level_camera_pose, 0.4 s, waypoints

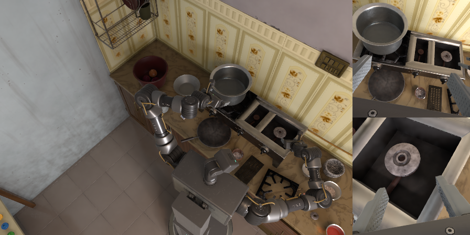R 639 1620 758, 3 74 67, 100 0 -5, 70. L 155 1177 818, 53 66 53, 71 0 -71, 110. Base. Camera 2692, -5 86 51, 100 6 0
R660905440503574567600500495070 L539794455553566553571500429110 B500500500

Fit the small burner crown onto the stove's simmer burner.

R670912400518574564596500472070 L539794454553566553571500429110
